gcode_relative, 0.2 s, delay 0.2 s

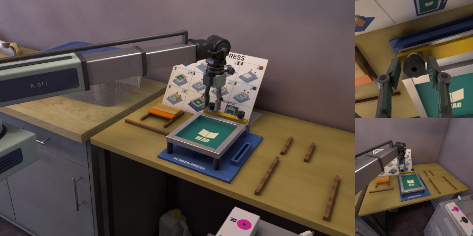R 716 -425 97, 0 0 -100, -25 -97 -1, 43. Base. Camera -402 -900 644, 78 44 -45, 50 -86 4

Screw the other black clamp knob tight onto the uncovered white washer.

G91 G1 X0.0 Y0.0 Z0.0 A0.0 B-0.1 C22.4 S43.0
